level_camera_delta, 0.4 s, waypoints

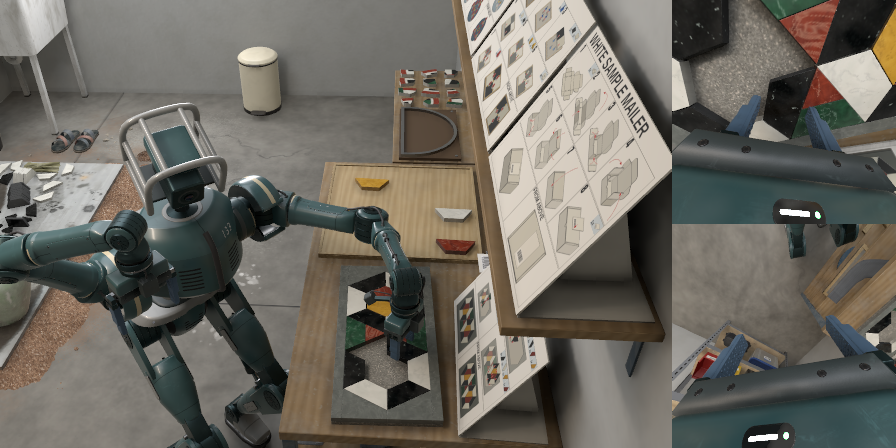R -401 970 970, 0 100 0, 72 0 69, 110. L 129 1252 1124, 0 100 -1, 55 1 84, 63. Base. Camera 2130, -2 61 79, 100 3 0

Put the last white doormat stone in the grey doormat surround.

L500485504500500500500
